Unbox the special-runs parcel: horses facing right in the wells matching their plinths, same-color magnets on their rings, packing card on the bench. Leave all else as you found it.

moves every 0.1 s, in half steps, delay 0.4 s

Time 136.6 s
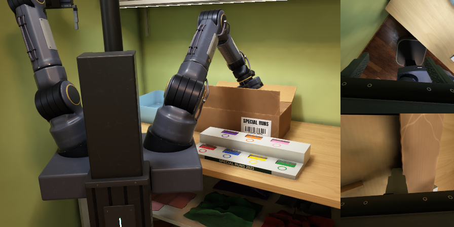C517 R596609616543587474575450456000e538514576 L388516610500600500600500504110e385488538

R557452463
R564462462
R568478457
R572492456
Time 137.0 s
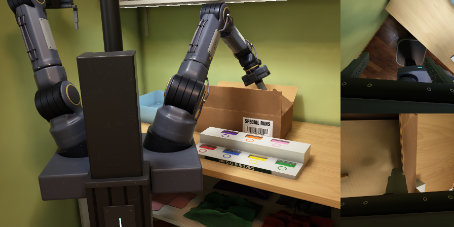C517 R604596611543587474575450456000e540508569 L388516610500600500600500504110e385488538

R568510457
R566526458
R559542462
R550554467
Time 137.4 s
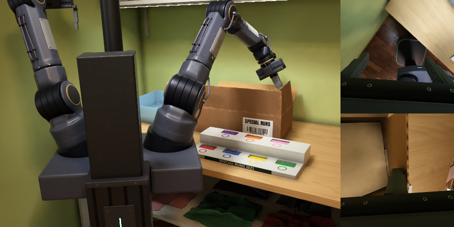C517 R618589603543587474575450456000e545506564 L388516610500600500600500504110e385488538

R535558477
R525554482
R511532492
hold
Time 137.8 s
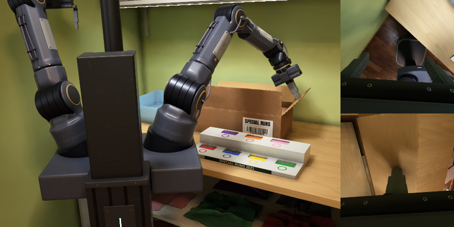C517 R633598594543587474575450456000e554512564 L388516610500600500600500504110e385488538

hold
hold
hold
hold
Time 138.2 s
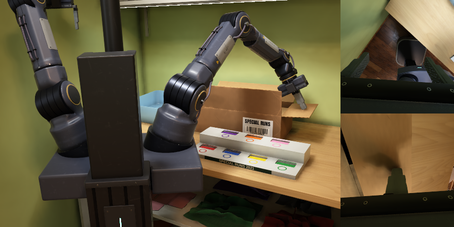C517 R636606592543587474575450456000e557516565 L388516610500600500600500504110e385488538

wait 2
R478466509508500511540
R454440524514500522540
R427440538516500526540
R407464551516500526540
R397482558515500524540
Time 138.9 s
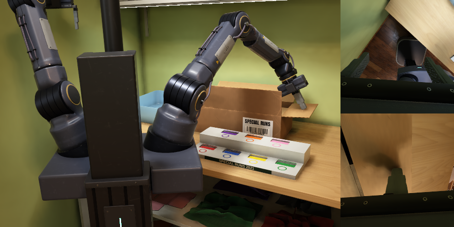C517 R636606592543587474575450456000e557516565 L388516610500600500600500504110e385488538

R399492558511500521540
R396496559510500519534
R396496559511500517500
R397498557511502517500
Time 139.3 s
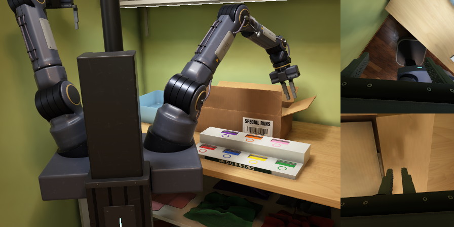C517 R622595600527595484582469452023e554509559 L388516610500600500600500504110e385488538

R399498558510500519500
R407498551509500518500
R423496543509500513500
R452496525506500508500
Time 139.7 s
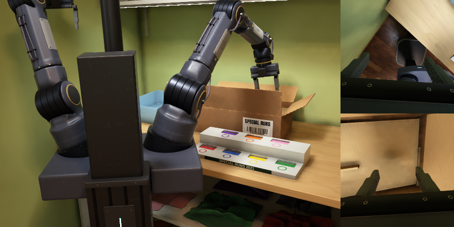C517 R600594613514599492585484450072e550505559 L388516610500600500600500504110e385488538

hold
hold
hold
R499498498
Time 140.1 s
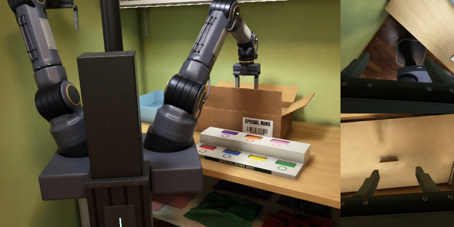C517 R579594626501600500586499449072e546504561 L388516610500600500600500504110e385488538

hold
R499514498
R497540499
R497562499498500501500
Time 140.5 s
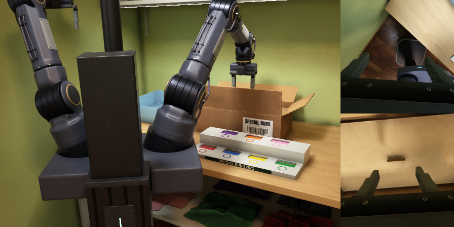C517 R578594626500600500586500449072e546504561 L388516610500600500600500504110e385488538

R497570499
R497562499
R497548499
R499530498
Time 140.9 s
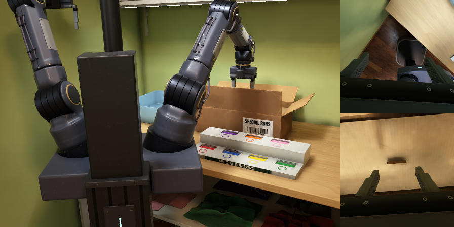C517 R578600626500600500586500449072e547506562 L388516610500600500600500504110e385488538

hold
hold
R498498496
hold
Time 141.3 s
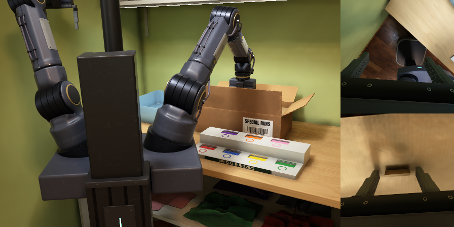C517 R578612627500600499586500449072e548511567 L388516610500600500600500504110e385488538

R499498498
hold
R499498498500500500473
hold
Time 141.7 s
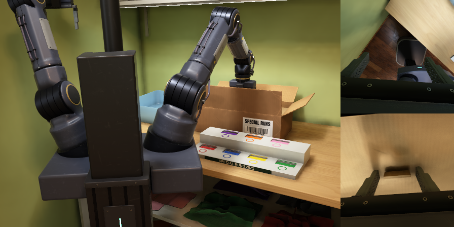C517 R578613626500600500586500449072e549511568 L388516610500600500600500504110e385488538

hold
hold
hold
hold
hold
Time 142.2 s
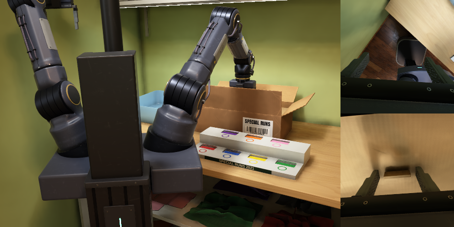C517 R578613626500600499586500449072e549512568 L388516610500600500600500504110e385488538

R499498498500500500494
R499482498
R499456498
R499424498
R499400498
